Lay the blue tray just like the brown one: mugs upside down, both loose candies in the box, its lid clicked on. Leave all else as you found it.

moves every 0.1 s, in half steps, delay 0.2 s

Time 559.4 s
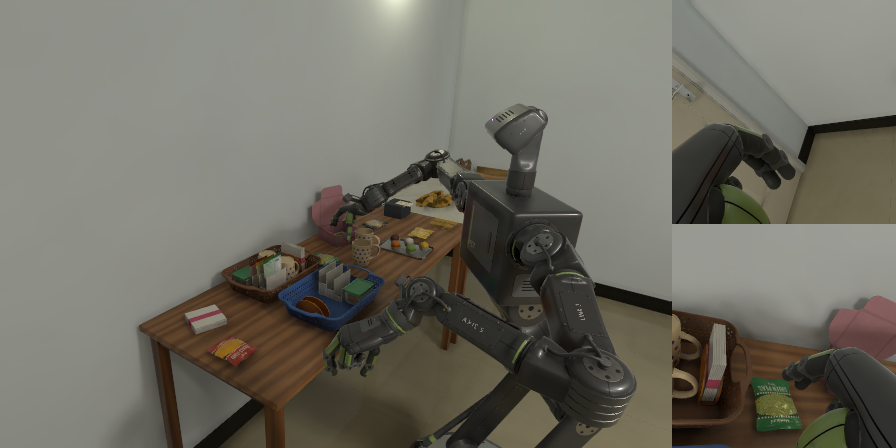C521 R506652625470595503454483587096t515488623i524605624m506606625r490540566l478539560e595590641 L510649427482598498598518509047t515484624i524422625m506422625r490460566l479461560e599613378

B495502512
hold
hold
hold
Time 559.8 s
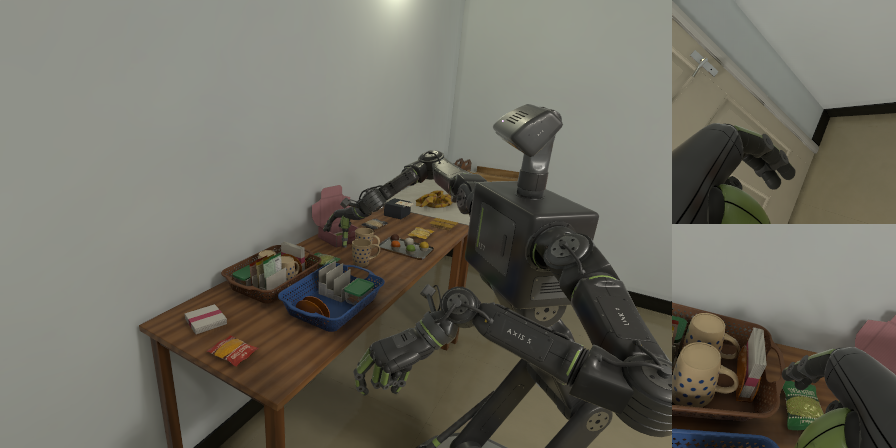C521 R502652614470595500447483583096t515488623i524605624m506606625r490540566l478539560e589590637 L522648417482598497597518516047t515484624i524422625m506422625r490460566l479461560e615612375

hold
hold
R503496503
R500494522499506502500
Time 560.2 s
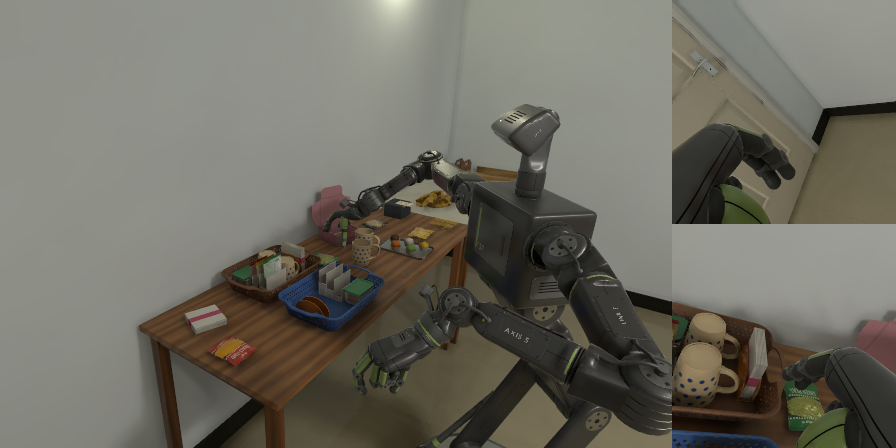C521 R501652615470595500447483583096t515488623i524605624m506606625r490540566l478539560e589590638 L521649417483598497597517516047t515484624i524422625m506422625r490460566l479461560e614613375

R496488546498514504500
R493474569495528507500
R492460583494540510500
R492460592493548512500
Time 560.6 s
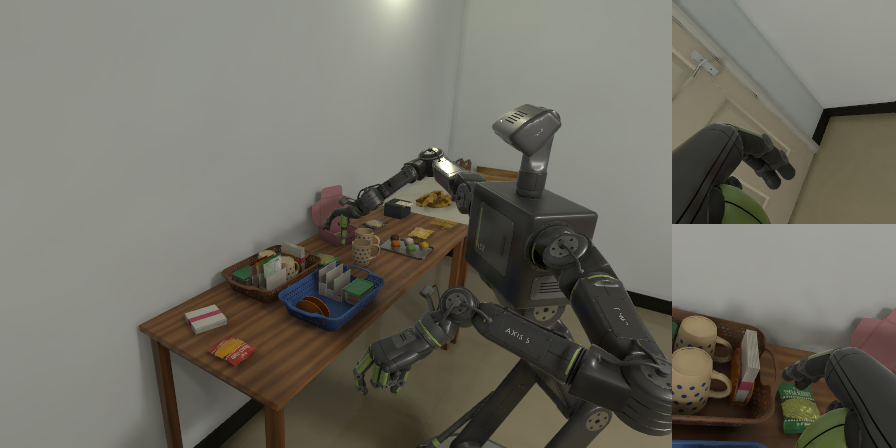C521 R501650621468595501454483587096t515488623i524605624m506606625r490540566l478539560e590584637 L521649417483598497597517516047t515484624i524422625m506422625r490460566l479461560e614613375

R491468594493552512500
R489490595493552512500
R487512594495552513500
R491536589495552513500
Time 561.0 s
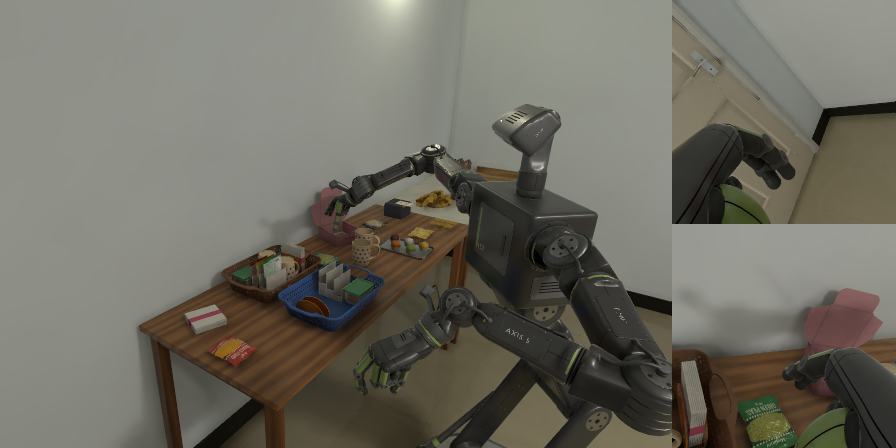C521 R498644639463592507484486598096t515488623i524605624m506606625r490540566l478539560e591585637 L521649417483598497597518516047t515484624i524422625m506422625r490460566l479461560e614613375

R492556581493550512500
R493570569494546510500
R492580555495544511500
R495584543498540510500
